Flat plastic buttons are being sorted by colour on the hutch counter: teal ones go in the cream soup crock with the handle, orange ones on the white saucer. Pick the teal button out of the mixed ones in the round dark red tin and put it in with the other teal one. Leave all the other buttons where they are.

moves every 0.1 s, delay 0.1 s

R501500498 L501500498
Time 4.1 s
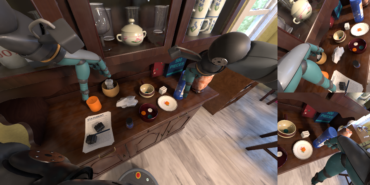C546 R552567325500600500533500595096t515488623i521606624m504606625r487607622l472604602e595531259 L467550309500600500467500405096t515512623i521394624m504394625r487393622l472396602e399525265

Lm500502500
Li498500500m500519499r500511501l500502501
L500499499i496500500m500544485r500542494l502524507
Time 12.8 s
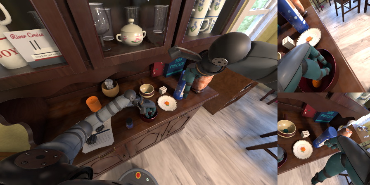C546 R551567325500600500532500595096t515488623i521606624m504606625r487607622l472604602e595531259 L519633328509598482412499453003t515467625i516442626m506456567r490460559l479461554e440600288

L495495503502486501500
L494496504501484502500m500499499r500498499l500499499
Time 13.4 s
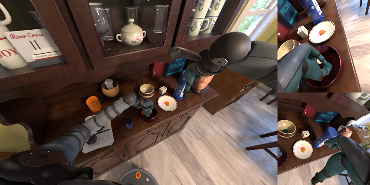C546 R552567325500600500532500595096t515488623i521606624m504606625r487607622l472604602e595531259 L515631331510599490434499425004t515467625i516442626m506455565r490458557l478459552e439602284

L493500504502483503500
L493500504502483502500
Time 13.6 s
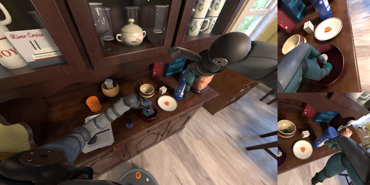C546 R552567325500600500532500595096t515488623i521606624m504606625r487607622l472604602e595531259 L514631332509599492445499416004t515467625i516442626m506455565r490458557l478459552e440603283

L493500504502483502500
L495500503501485502500
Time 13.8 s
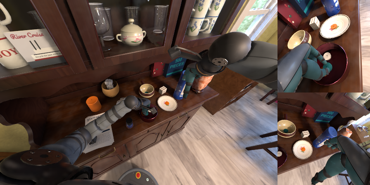C546 R552567325500600500533500595096t515488623i521606624m504606625r487607622l472604602e595531259 L512631334509600496460499408004t515467625i516442626m506455565r490458557l478459552e442605282

L497501502501487502500
L498501501501490502500
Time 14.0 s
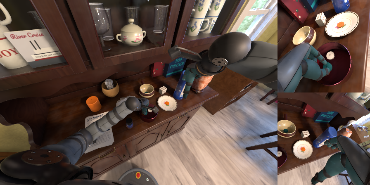C546 R552567325500600500533500595096t515488623i521606624m504606625r487607622l472604602e595531259 L511631334508600497469500405004t515467625i516442626m506455565r490458557l478459552e444606282

L499501500501493501500t501491497
Lt501496498i501503498m500500502r500501502l501500501
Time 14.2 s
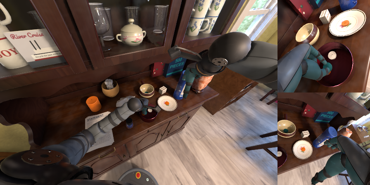C546 R552567325500600500533500595096t515488623i521606624m504606625r487607622l472604602e595531259 L511632335507600498474500403004t515467625i516442626m506455565r490458557l478459552e445606281

R499499499 Lt500505499i500493499l501503503
Lt500511500i499487500m500500506r500500505l500501504
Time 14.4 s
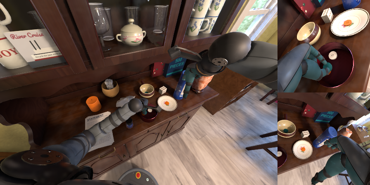C546 R551567325500600500532500595096t515488623i521606624m504606625r487607622l472604602e595531259 L511632335507600498476500403004t515467625i516441626m506455566r490458558l479459552e445606281

Lt500512500i499486500m500501504r500501504l500501503
Li499491500m500500503l500500502
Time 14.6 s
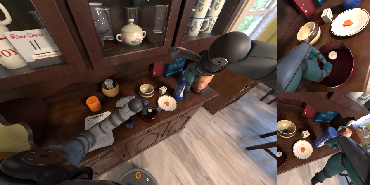C546 R551567325500600500532500595096t515488623i521606624m504606625r487607622l472604602e595531259 L511632335507600498475500403018t515476625i515431626m506456570r490459562l478460556e445606281

Lt500503500m500500502r500500502l500500502
Lm500500502r500500502
